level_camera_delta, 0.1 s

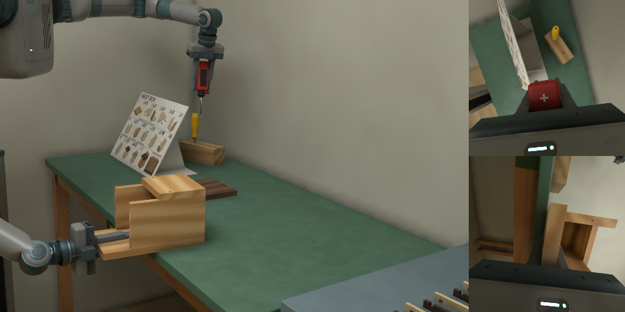R -247 590 1395, 85 0 53, 0 -100 0, 18. L -120 269 2099, -13 98 18, 91 5 41, 42. Base. Camera 599, 1 25 97, 100 -3 0

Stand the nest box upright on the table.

R500498500501499499482 L512530578504480500489 B500500500
